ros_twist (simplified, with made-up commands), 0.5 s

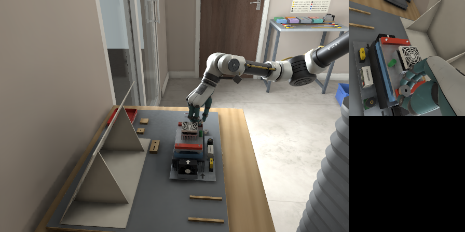R 466 -382 953, 0 0 -100, 87 50 0, 16, tips 15 31 124, 24 61 125, 6 62 125, -10 43 56, -22 42 51. Base. Camera 703 397 1466, -15 -84 -52, -98 19 -2

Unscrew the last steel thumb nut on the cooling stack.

twist: {linear: {x: 0.000, y: -0.001, z: -0.001}, angular: {x: -0.01, y: 0.01, z: -1.61}}
gripper: {position: 0.021}
thumb: {thumb_x: 0.001, thumb_y: -0.015, thumb_z: 0.003}
index: {index_x: 0.001, index_y: 0.010, index_z: 0.001}
middle: {middle_x: 0.000, middle_y: 0.011, middle_z: 0.002}
ring: {ring_x: 0.000, ring_y: -0.003, ring_z: 0.000}
little: {little_x: 0.000, little_y: 0.000, little_z: 0.000}
cmd_vel: {linear: {x: 0.000, y: 0.000}, angular: {z: 0.000}}
